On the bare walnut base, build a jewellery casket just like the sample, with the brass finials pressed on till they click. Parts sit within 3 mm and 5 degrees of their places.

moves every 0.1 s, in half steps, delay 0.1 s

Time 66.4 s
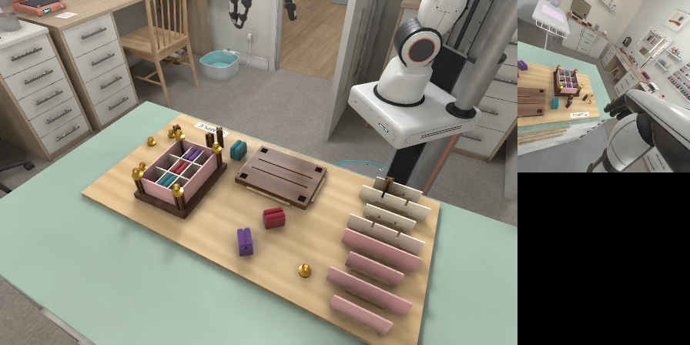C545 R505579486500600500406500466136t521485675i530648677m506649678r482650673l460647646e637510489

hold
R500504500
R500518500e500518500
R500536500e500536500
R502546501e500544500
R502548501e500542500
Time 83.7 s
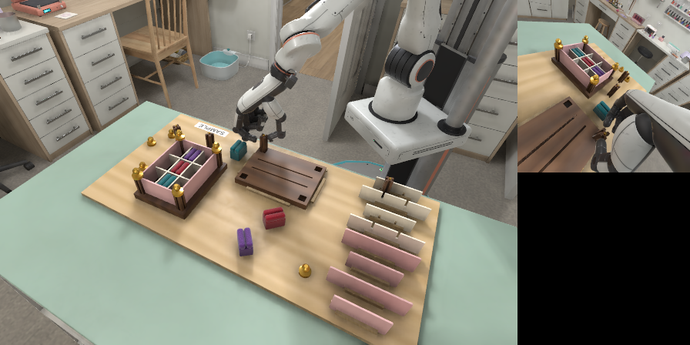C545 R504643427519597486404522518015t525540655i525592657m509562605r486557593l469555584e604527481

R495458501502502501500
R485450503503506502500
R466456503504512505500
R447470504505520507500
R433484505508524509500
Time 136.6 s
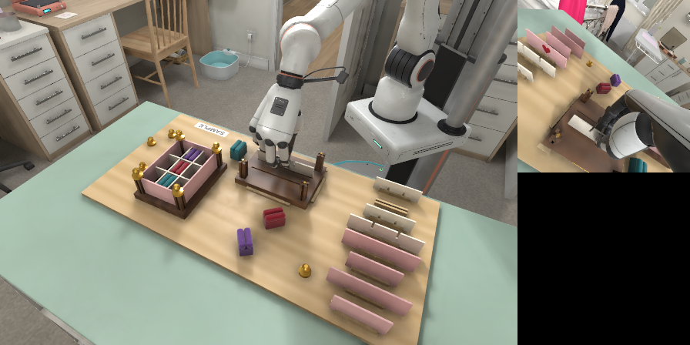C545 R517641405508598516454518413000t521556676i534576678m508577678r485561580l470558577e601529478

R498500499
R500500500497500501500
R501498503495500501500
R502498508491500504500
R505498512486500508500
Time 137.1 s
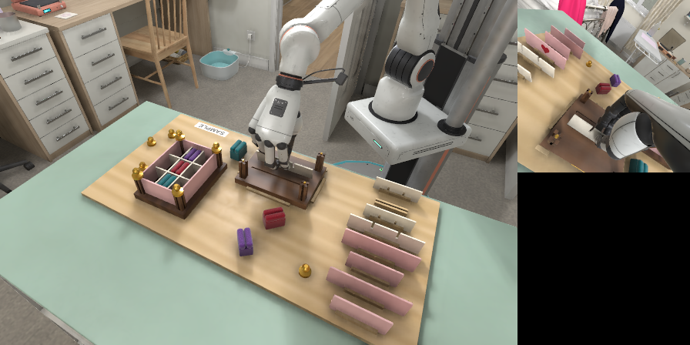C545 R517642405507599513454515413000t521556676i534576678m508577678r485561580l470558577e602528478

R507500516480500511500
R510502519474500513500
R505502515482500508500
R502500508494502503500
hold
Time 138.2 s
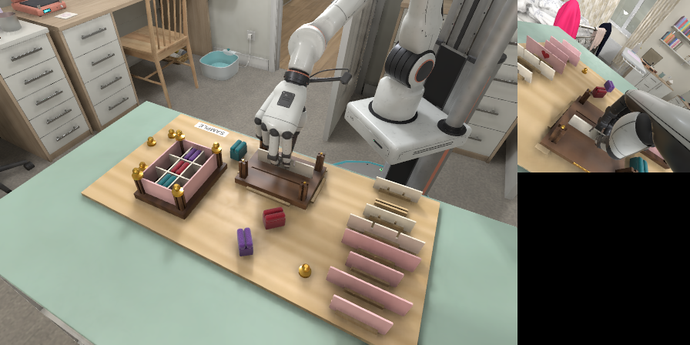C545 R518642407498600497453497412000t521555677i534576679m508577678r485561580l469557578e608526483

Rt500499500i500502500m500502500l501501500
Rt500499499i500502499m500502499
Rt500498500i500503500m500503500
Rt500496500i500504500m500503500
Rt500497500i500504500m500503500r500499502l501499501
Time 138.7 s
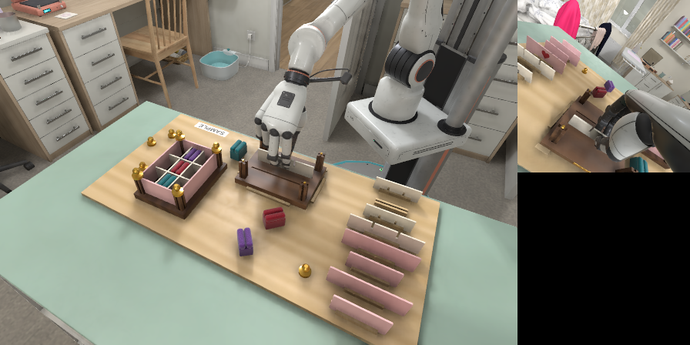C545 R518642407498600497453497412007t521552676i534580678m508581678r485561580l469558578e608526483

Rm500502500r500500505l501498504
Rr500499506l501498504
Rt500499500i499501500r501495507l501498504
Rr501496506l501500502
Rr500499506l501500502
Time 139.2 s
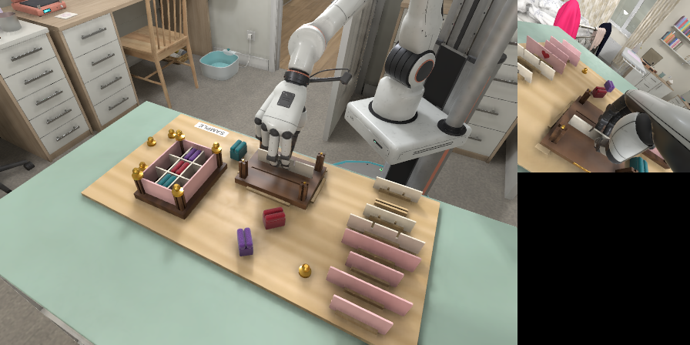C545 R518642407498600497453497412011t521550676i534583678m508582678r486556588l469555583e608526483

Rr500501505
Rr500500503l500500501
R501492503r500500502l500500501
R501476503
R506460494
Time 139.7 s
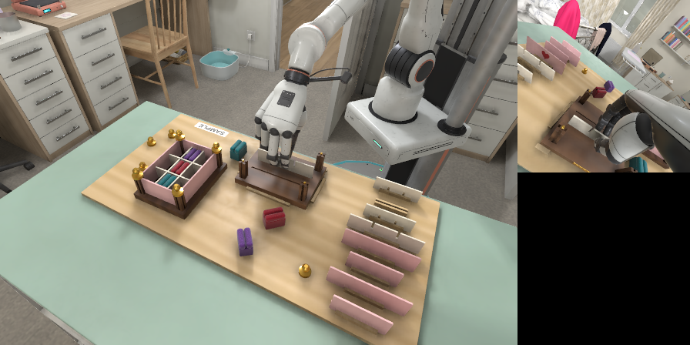C545 R518640407498600497453497412011t521550676i533583678m508583678r486557593l469556585e609526484

R521452480501500498500
R541456461
R557468445
R570480434
R576488428503500499500
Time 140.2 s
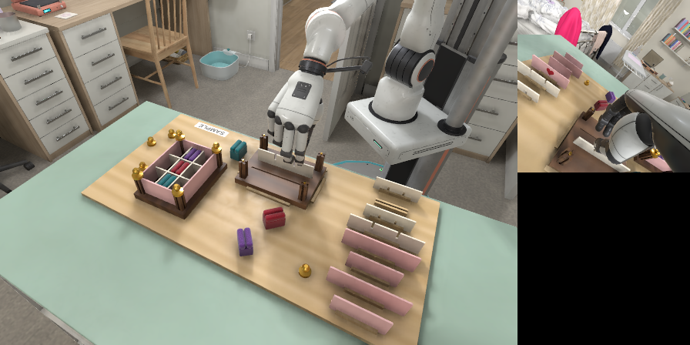C545 R530631395499600498453498412011t521550676i533583678m508583678r486557593l469556585e616525486

R573492429
R573494429
R573498429
R576500428
R574502427498502499500
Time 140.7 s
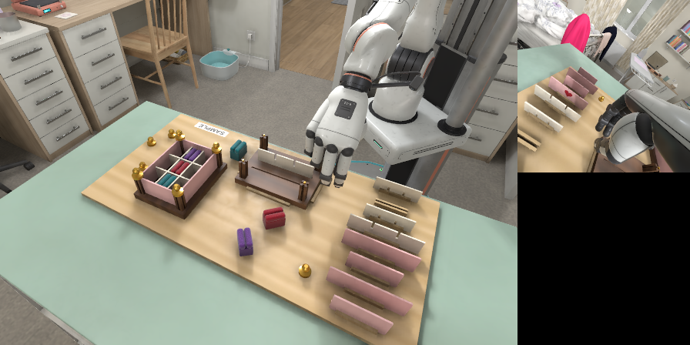C545 R549630375499600500453499412011t521550676i533583678m508583678r486557593l469556585e617526484

R572506431499502497500
R568510433
R561510443
R553512452
R543514462
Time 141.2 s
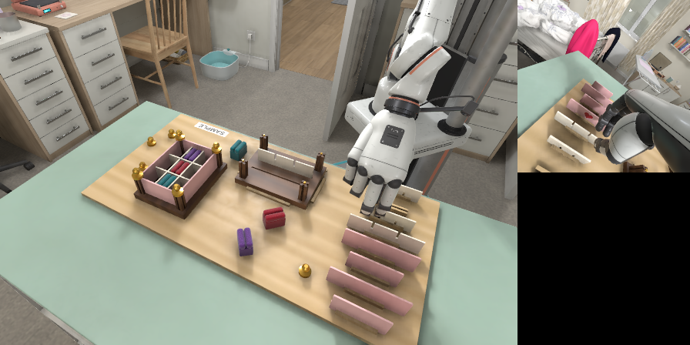C545 R568633357499600501452500412011t521550676i533583678m508583678r486557593l469556585e615527476

R530518471
R520520481
R510514490
R505508499
hold
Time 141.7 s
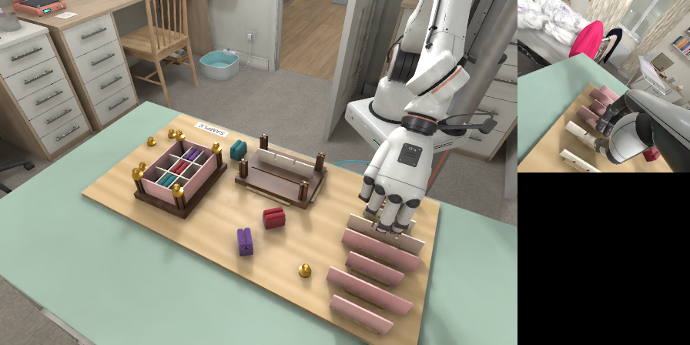C545 R571637352500600500452500412011t521550676i533583678m508583678r486557593l469556585e615528471

hold
hold
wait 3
R498498503
hold
R499498502
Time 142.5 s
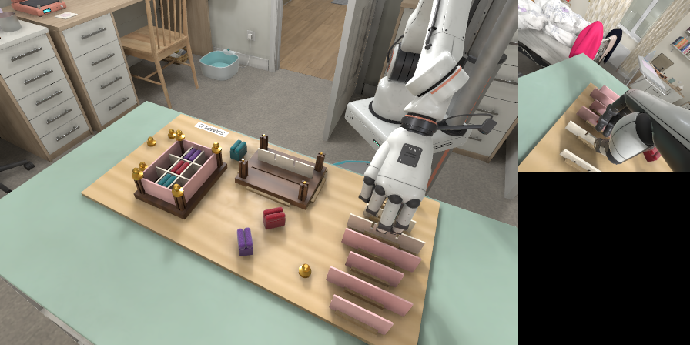C545 R571637353500600500452500412011t521550676i533583678m508583678r486557593l469556585e615527472

hold
hold
R499508502
R501520503
R501526503
R501526503500500500500
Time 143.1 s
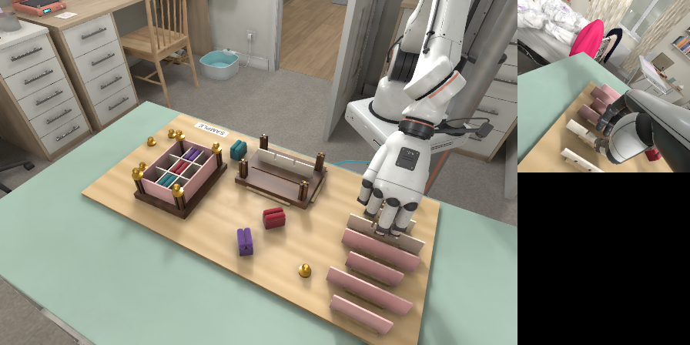C545 R571641353500600500452500412011t521550676i533583678m508583678r486557593l469556585e614528470

R501522503
R499514502
R499504502
hold
hold
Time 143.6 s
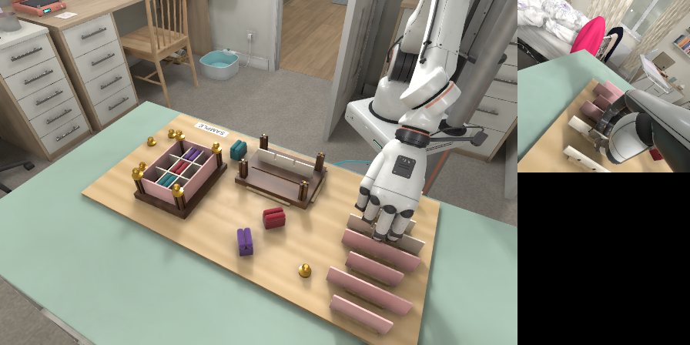C545 R571645353500600500452500412011t521550676i533583678m508583678r486557593l469556585e613528468

hold
Rt500504500i500496500m501496500
hold
Ri500495500m500495500
Rt500503500i500495500m500495500
Rt500503500i500495500m500495500
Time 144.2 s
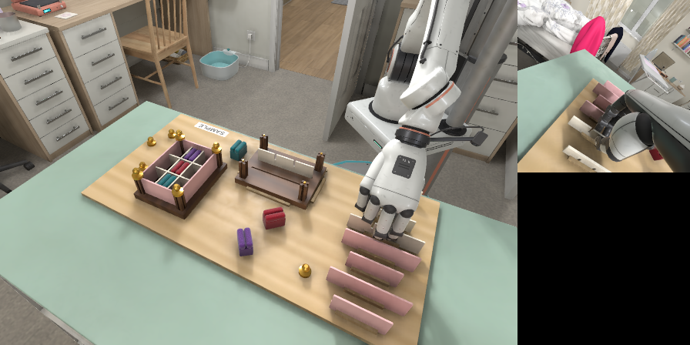C545 R571645353500600500452500412003t521554676i533578678m509578678r486557593l469556585e613528468

Rt500499500i500495500m500500499
Rt501505498i500499499m499498498r500500499l501500499
Rt501511496i499497498m499496497r500500496l501500496
Rt502516495i498496497m499494497
Rt502513496i498494498r500500496l501501496
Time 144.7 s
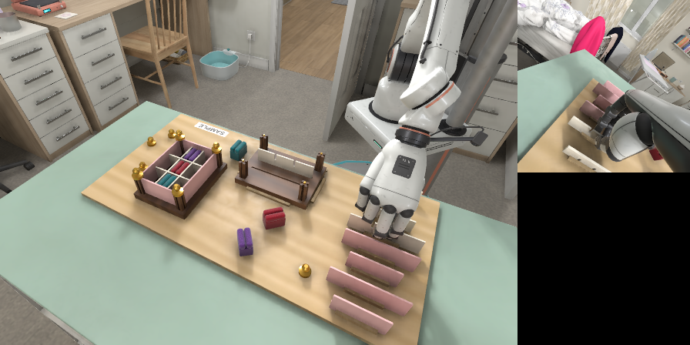C545 R571645353500600500452500412000t521555676i533576678m509576677r486557590l470556582e613528468

Rm500493497r500500496l501501496
Rr500500496
Rt501512496r500501496l500501497
Rr500501496l500501497
hold
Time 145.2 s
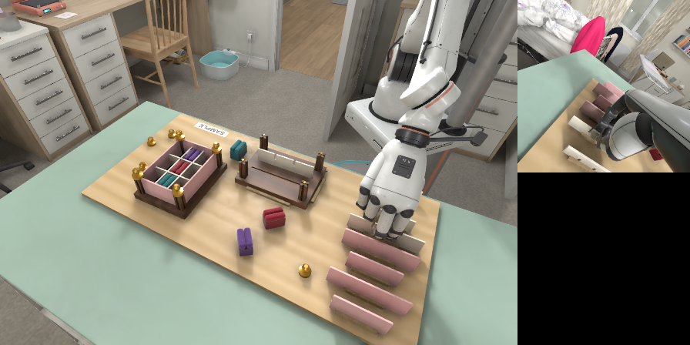C545 R571645353500600500452500412000t521556676i533576678m509576677r486558584l470557577e613528468

R501488503r499501496l500501497
R501472503
R498452503
R494436506r500502498l500501498
R479434516503500499500
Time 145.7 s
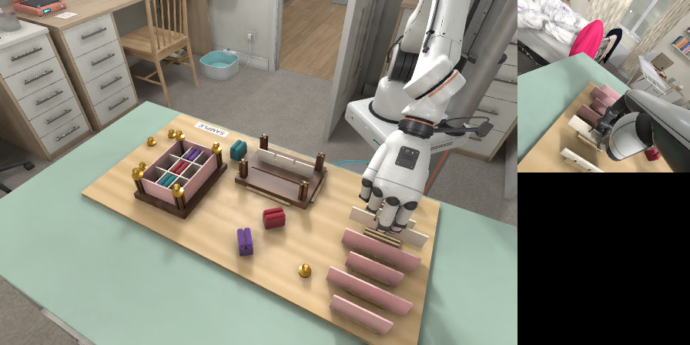C545 R571636353500600500452500412000t521556676i533576678m509576677r486559580l469559573e615527473

R456438532505500499500
R435452548506500497500
R424466555507498495500
R420480558509498496500
R419490557509500496500
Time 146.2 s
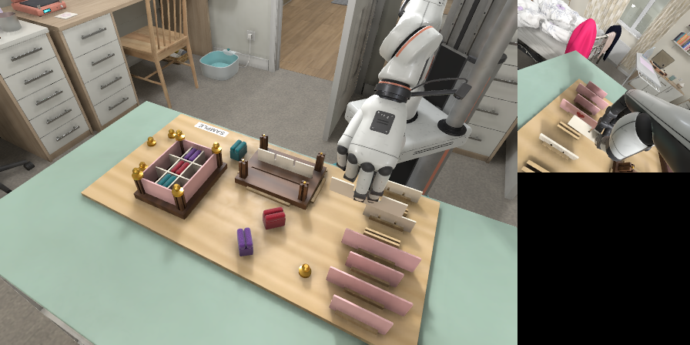C545 R554624366502600505453506412000t521556676i533576678m509576677r486560579l469559572e614526479

R418496559509500496500
R418502561508498498500
R419506560508498498500
R422512559508500498500
R420516558508500498500
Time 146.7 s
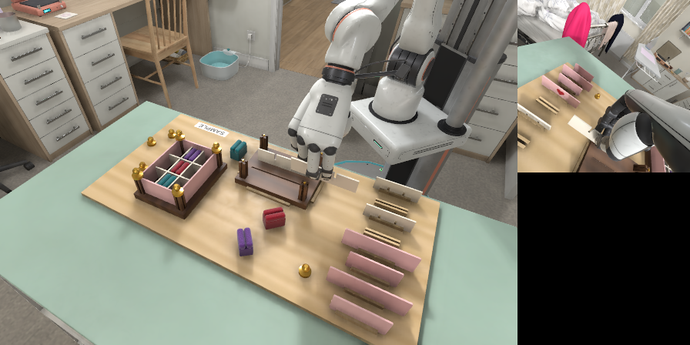C545 R533625382506599512454514412000t521556676i533576678m509576677r486560579l469559572e608527477

R426520556508500498500
R434524550508500498500
R443528543508500498500
R455530534
R467530525
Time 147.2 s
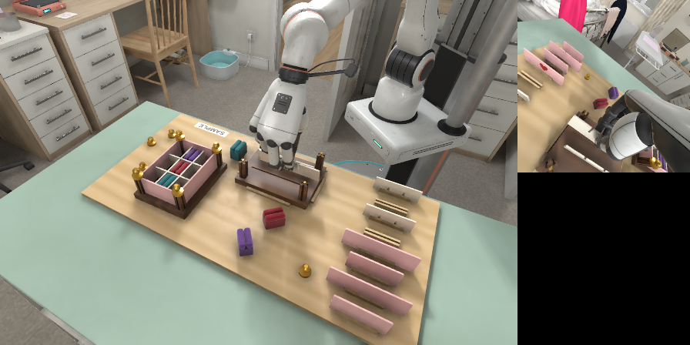C545 R516633395510598518455520413000t521556676i533576678m509576677r486560579l469559572e598530473

R481530517502500501500
R492526509
R500518504
R501504503
hold
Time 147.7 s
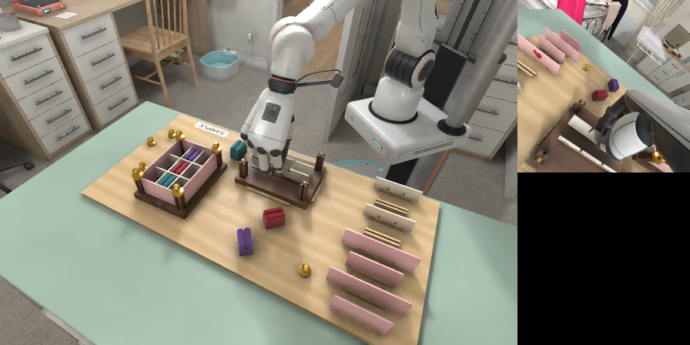C545 R513639397509598519455521413000t521556676i533576678m509576677r486560579l469559572e596531472

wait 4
R502498501
Rt500511496r499501500
hold
hold
Rl501499502
hold
Rl501499502
Rl501500503
hold
Rl501500503
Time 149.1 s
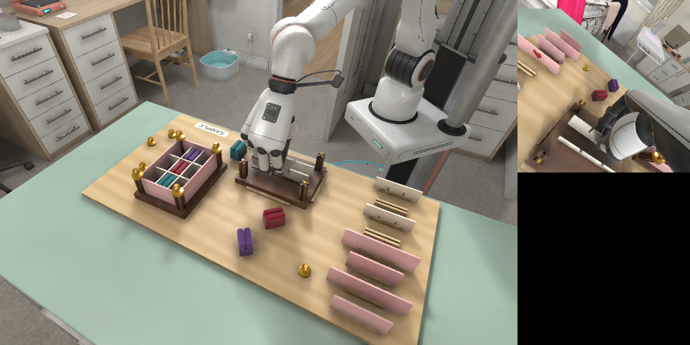C545 R513639397509598519455521413000t521555676i533576678m509576677r485561580l469559575e596531472

hold
hold
hold
R502500504495496501500
R502504504491496504500
R500504504494498503500
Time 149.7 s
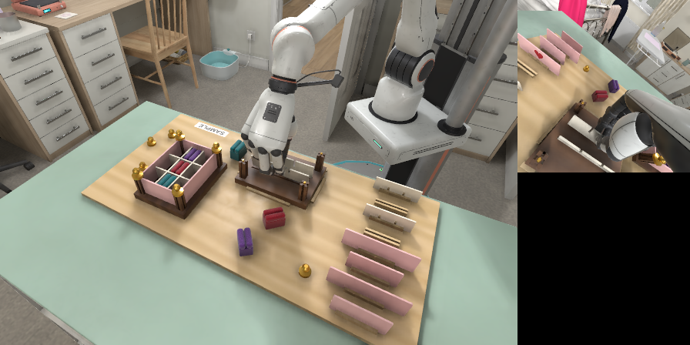C545 R513639397507598516456518412000t521555676i533576678m509576677r485561580l469558576e596531473

R499504502
R500504500
R500504500
R500500500
R500500500
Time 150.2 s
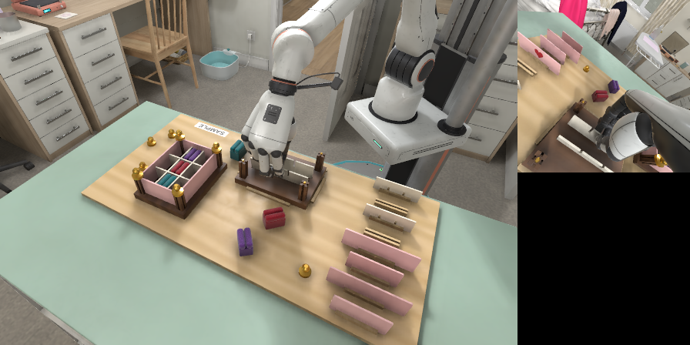C545 R513641396507599515457517411000t521555676i533576678m509576677r485561580l469558576e596531473

R500498500497500501500
R501498503495500501500
R502498508491500504500
R505498512487500506500
R507500516480500511500
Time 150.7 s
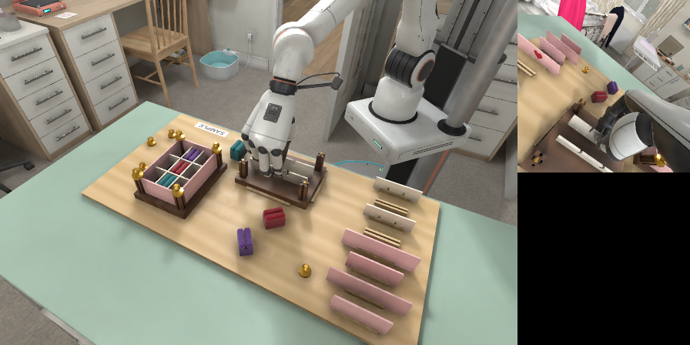C545 R513641397504599509456510411000t521555676i533576678m509576677r485561580l469558576e598530475

R510502519474500513500
R508502518481500510500
hold
hold
hold
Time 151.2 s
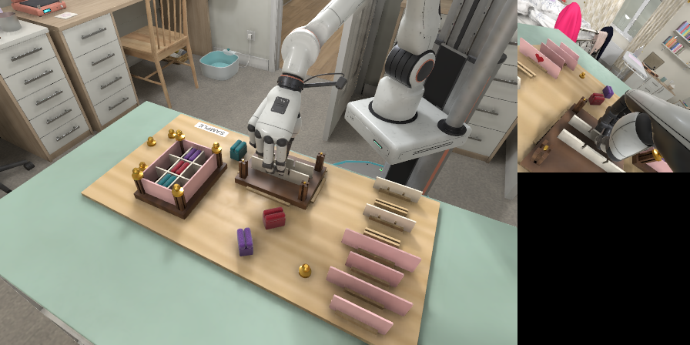C545 R514641399497600496456495410000t521555676i533576678m509576677r485561580l469558576e602528479

hold
Rt500510497i499495499m499495498l500499501
Rt500504499i500498499m500498499l500500501
Rt500499500i500501500m500501500l500501500
Rt500499500l501501500
Rt500498500i500502500m500502500
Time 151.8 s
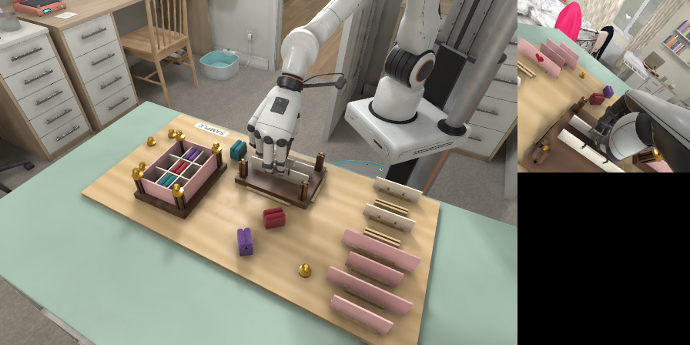C545 R514641399498600496456496410002t521553676i533578678m509577677r485561580l468559576e602528479

Rt500498500i500502500m500502500
Rt500497500i500503500m500503500
Rt500498500i500504500m500504500r500499502l501499501
Rm500504500r501497505l500500502
Rr501495506l502497505
Rt500499501r500498508
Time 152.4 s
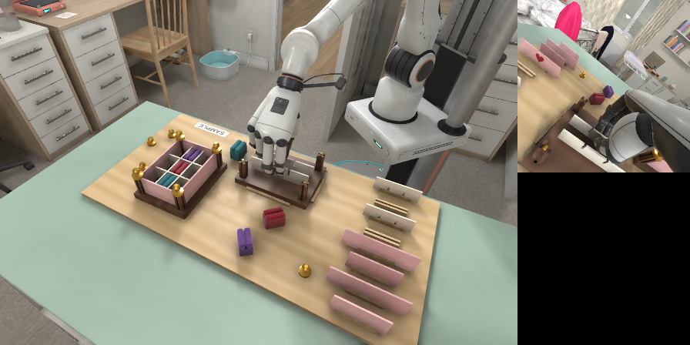C545 R514641399498600496456496410010t521551676i533582678m509582677r486559583l468558578e602528479

Rm500501501l501498504
Rr500501505
Rr500500503l500500503
Rr500500503
Rr500500503
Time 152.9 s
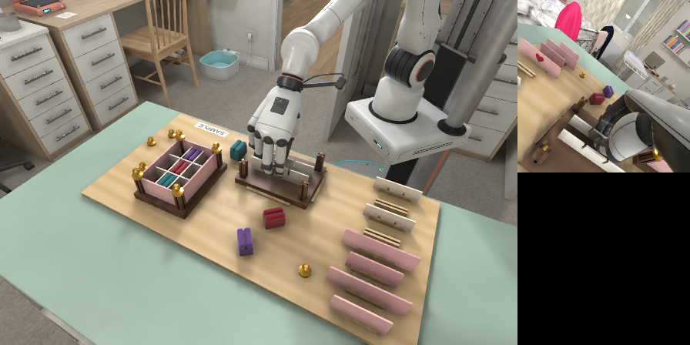C545 R514641399498600496456496410012t521550677i533582678m509584678r486557592l469556584e602528479

R502486501r500500502
R502470501
R501462503
R501464503
R501478503
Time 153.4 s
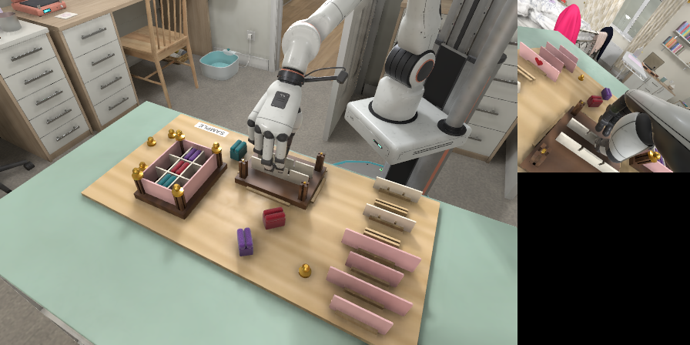C545 R514635399497600496456495410012t521550677i533582678m509583678r486557594l469556585e605527481

R502492501
hold
hold
Ri500501500
Rt500496501i500507502m499497498
Rt500478504i499527505m498484483
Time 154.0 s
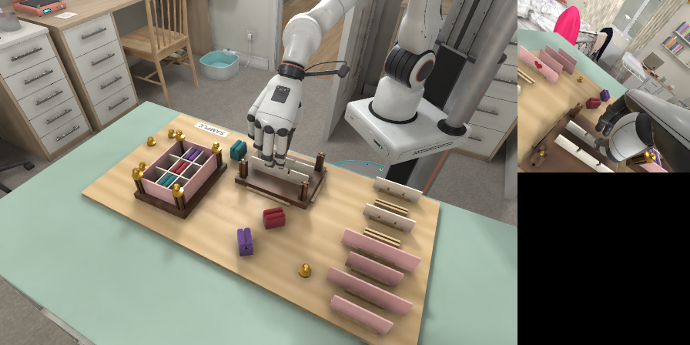C545 R514634399498600496456496410013t521549677i533584679m509583678r486557594l469556585e605527481

Rt500456503i495547503m498474457
Rt501449499i490553497m500481443
Rt501456494i492539493m501497448
Ri493519494m502504470
hold
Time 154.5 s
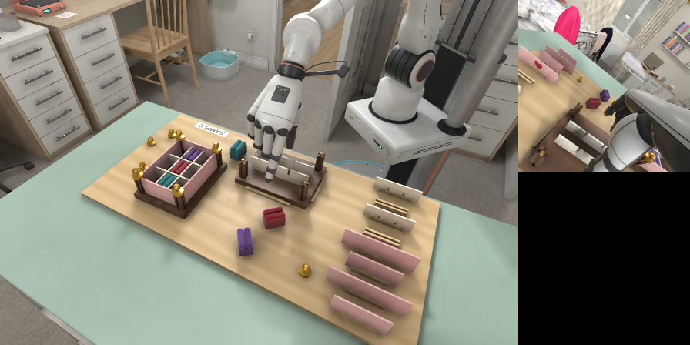C545 R514634399498600496456496410093t522489676i524644678m508562608r486557594l469556585e605527481

Rt500496499
hold
hold
R504492500t500512502i500498500
R508486498t500517502i500492500
R515484495500502500500t500516501i500492499
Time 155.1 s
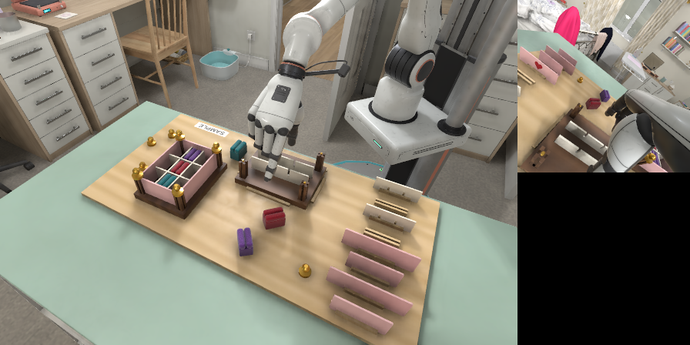C545 R515633398498600496456496410083t522495677i522637680m509562606r486557594l469556585e606527482

R521486491t500511500i500494499
R528488488t500510500i500493499
R531490486t500512500i500489500
R535492483501500498500t500511500i500489500
R541494482t500510500i500488500
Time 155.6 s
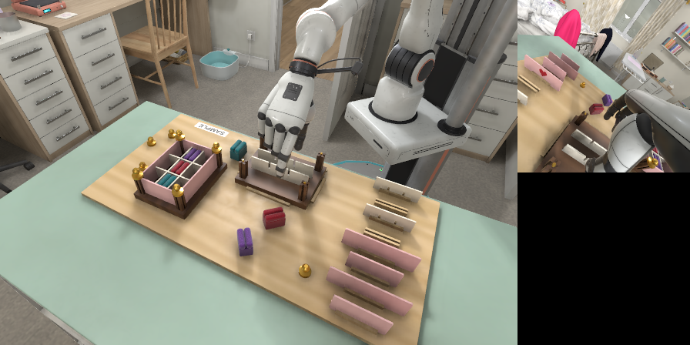C545 R522630394498600497455496411057t522513677i522622678m509562606r486557594l469556585e611526483

R544494479t500508498i500488496
R547494479500500500500t500509492i500489491
R548498477t500509485i501488482
R546500476t500507485i501489482
R548500477501502498500t500503492i502490488
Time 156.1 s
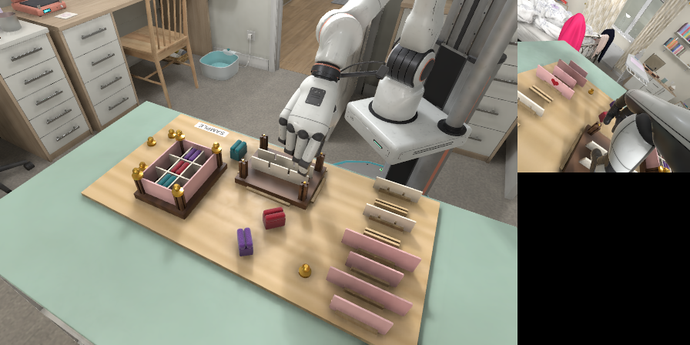C545 R534629388498600497455497411032t522528663i523602661m509562606r486557594l469556585e616526485

R548502477t502506492i502490496
R547502479t502511494i501490500
R547502479501500498500t502511495i501488500
R547502479i501495500
R546504476t501504500i501495500
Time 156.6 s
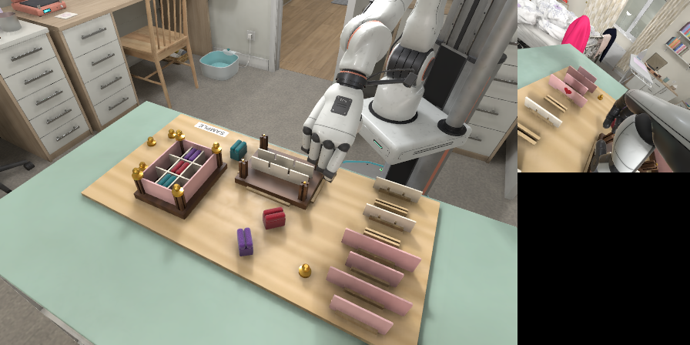C545 R548631380499600499454499411012t524540655i525587657m509562605r486557594l469556585e618525487

R546506476t500506500i500498500
R545506478500502500500t500498499i500498499
R547508479t500501498i501495498m500500498r500500498l501500498
R547510479t500503500i500499500m499500500r499500500l501500500
R544510479t500506500
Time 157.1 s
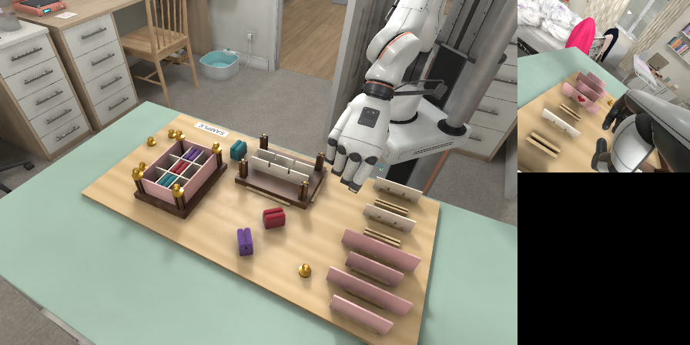C545 R559633374498600499453499412008t525543654i526583656m509562604r486557593l470556584e619525487

R544510479t500506501m500500501r500500501
R541510482501500498500t500502499i500498499m500500499r500500499l500500499
R535512483t500501500i500501500m500500501r501500500l501500500
R532512484t500501500m500500501l501500500
R531514486m500500501r500500501l500500501
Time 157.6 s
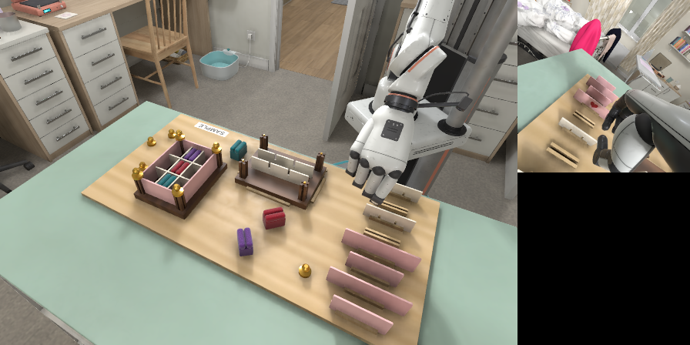C545 R569636369499600500453500412003t525548654i526584656m509562606r486557593l470556584e619525484

R528514488
R524514491
R518514492
R515516495
R511514497
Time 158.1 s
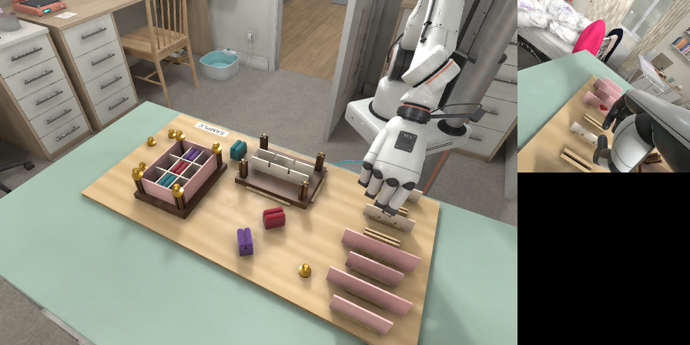C545 R575641365499600500453500412003t525549655i526585657m509562606r486557594l469556585e618526481

R508512498
R505510499
R502508501
R501504503
hold
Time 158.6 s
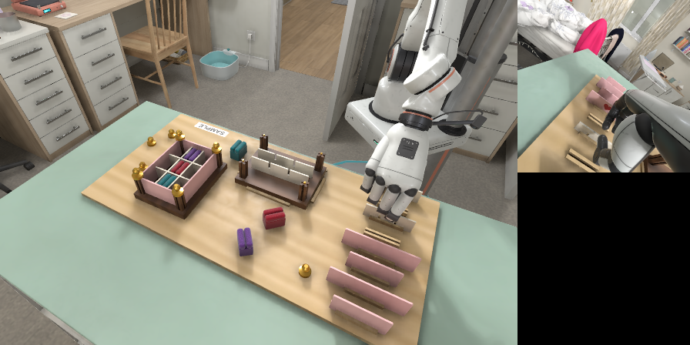C545 R576644365499600500453500412003t525549655i526585657m509562606r486557594l469556585e618526480

hold
hold
R499498502501502498500
hold
R500498500500500500500
hold
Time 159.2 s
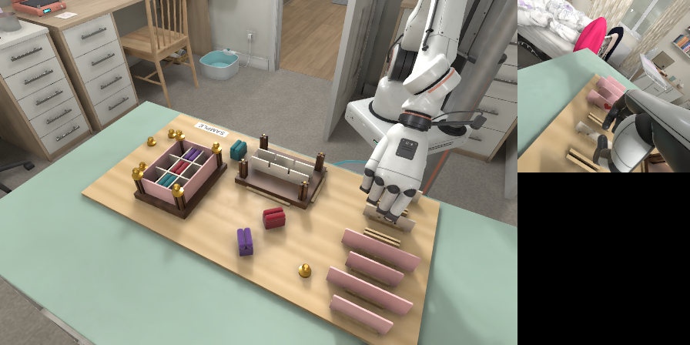C545 R576644365500600500452500412003t525549655i526585657m509562606r486557594l469556585e618526480

R499500502
R499508502
R499518502498502499500
R499524502
R499522502
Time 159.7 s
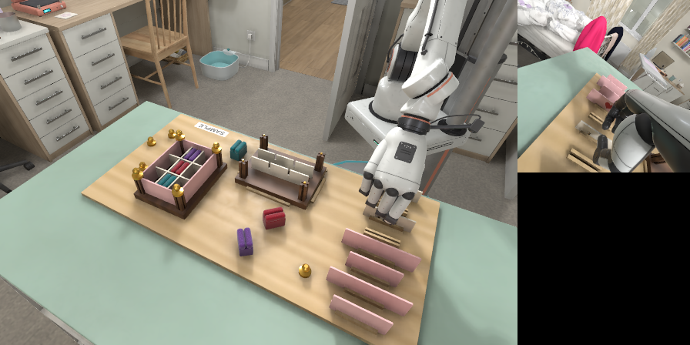C545 R576648365500600500452500412003t525549655i526585657m509562606r486557594l469556585e617526478

R499518502
R499512502
hold
R501500503
hold
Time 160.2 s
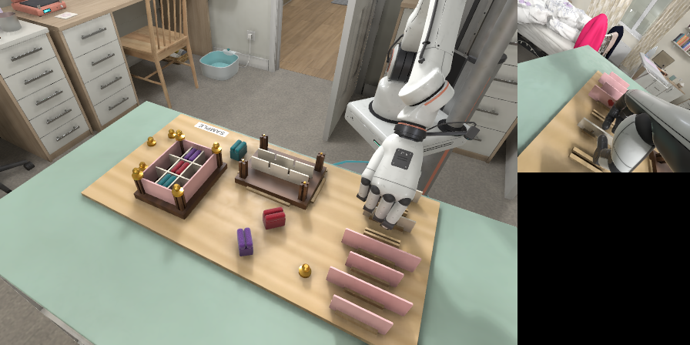C545 R576650365500600500452500412003t525549655i526585657m509562606r486557594l469556585e616527476

hold
Rt500503500i500497500
Rt500505500i500495500
Ri500495500
Rt500504500i501495500
Rt500503500i501495500
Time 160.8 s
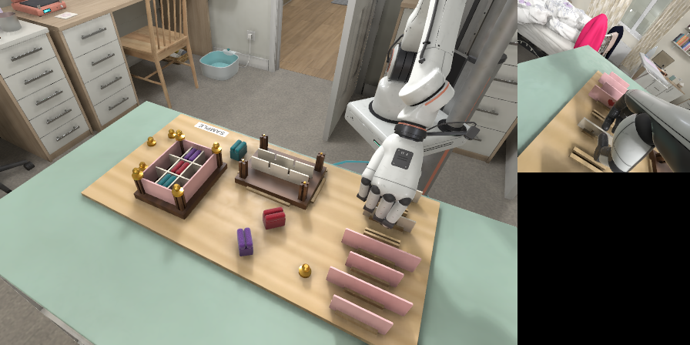C545 R576650365500600500452500412000t525554655i526580657m509561605r486557594l469556585e616527476

Rt500503500i501495500
Rt500499500i500499500
Rt500501498i500498498m500500499r500500499l501500499
Rt500505497i500495497m500500496r500500496l501500496
Rt501507496i501493496m500499495
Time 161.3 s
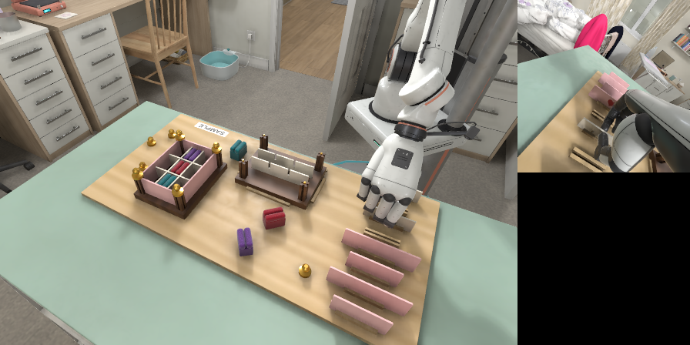C545 R576650365500600500452500412000t525555654i526577656m509561604r486557593l470556584e616527476

Ri501494497m500500495r500500496l501501496
Rt501507497i501494497m500500495r500500496l501501496
Rm500500495r500500496
Rm500500496r500501496l500501497
Rm500500496r500501496l500501497
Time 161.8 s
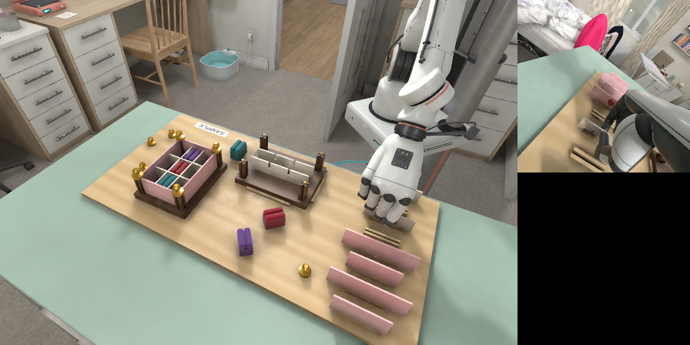C545 R576650365500600500452500412000t525556654i526576656m509561596r486557586l470557578e616527476

Rm500500496r500501496l500501497
Rm500500496r500501496l500501497
hold
R499500502m500501497r499502498l500501498
hold
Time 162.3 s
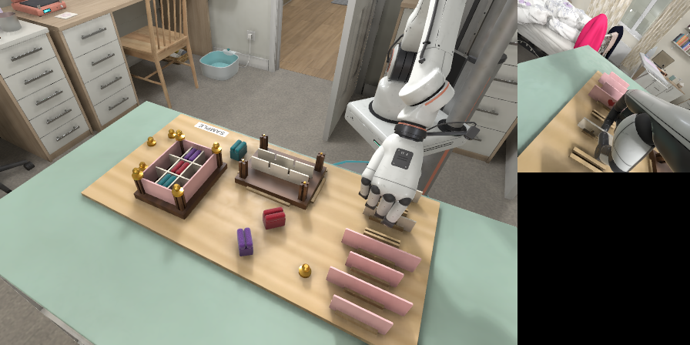C545 R576650365500600500452500412000t525556654i526576656m509562591r486559581l469559574e616527476

R499498502
Rm500502499r500502498
hold
R501488503
R501472503
R494456506501506503500
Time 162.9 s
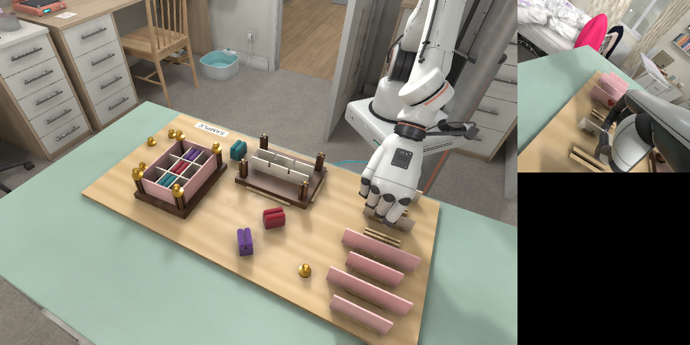C545 R576649365500600500452500413000t525556654i526576656m509564589r486561579l469559573e617526478

R481448512502514504500
R474450517502522504500
R466454522501528505500
R463460525503532506500
R461468524506532506500
